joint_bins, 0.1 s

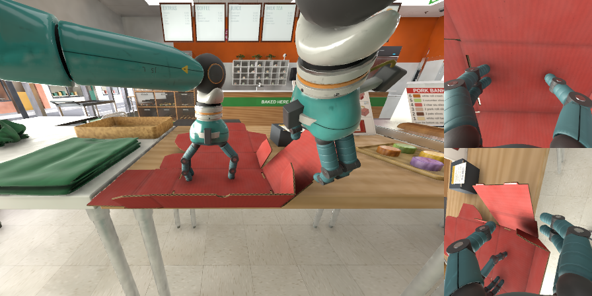R joints 102 50 -93 127 -120 96 91, 447 -160 120, 53 -34 -78, -85 -24 -47, 75, tips 0 -47 146, 12 44 147, -12 46 147. L joints 85 26 -70 68 -103 85 -32, 536 30 19, 3 1 -100, -1 -100 -1, 92, tips 0 55 145, 12 -54 147, -12 -54 146. Torso joints 477. Base. Head 0 22. Camera 199 0 227, 93 0 -37, 0 -100 0

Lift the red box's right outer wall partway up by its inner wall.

127 141 137 132 140 117 107 163 128 129 129 128 128 128 128 127 128 128 127 128 126 128 128 128 156 128 128 128 128 128 128 128 128 128 128 128 128 128 128 128
